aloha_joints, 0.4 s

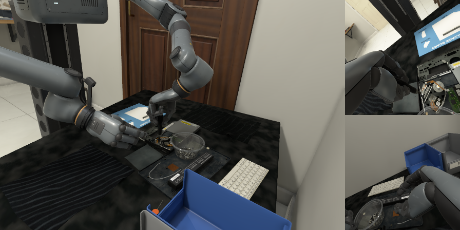R joints 29 61 -69 109 145 28 -10, 518 -95 642, 30 82 -49, 94 -35 0, 8, tips 17 29 123, 25 64 125, 6 44 75, -13 40 67. L joints 58 27 -72 68 105 -87 -116, 484 49 617, -2 -7 -100, 94 33 -4, 7, tips 16 -34 123, 24 -57 124, 6 -59 124, -14 -43 56. Torso joints 527. Base. Camera 883 -468 960, -50 74 -44, 81 59 7
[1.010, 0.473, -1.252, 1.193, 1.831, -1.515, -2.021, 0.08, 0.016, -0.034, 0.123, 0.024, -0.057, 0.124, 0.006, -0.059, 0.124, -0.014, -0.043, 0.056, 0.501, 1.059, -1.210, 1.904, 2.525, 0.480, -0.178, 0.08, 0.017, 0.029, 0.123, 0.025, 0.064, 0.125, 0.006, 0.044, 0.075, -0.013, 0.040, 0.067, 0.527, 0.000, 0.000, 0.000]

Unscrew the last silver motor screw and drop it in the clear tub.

[0.827, 0.773, -1.204, 1.627, 1.714, -0.946, -1.236, 0.00, 0.022, -0.069, 0.106, 0.023, -0.039, 0.116, 0.006, -0.038, 0.112, -0.013, -0.042, 0.057, 0.500, 1.059, -1.210, 1.904, 2.525, 0.480, -0.177, 0.08, 0.016, 0.029, 0.124, 0.025, 0.063, 0.125, 0.006, 0.044, 0.075, -0.013, 0.040, 0.066, 0.527, 0.000, 0.000, 0.000]
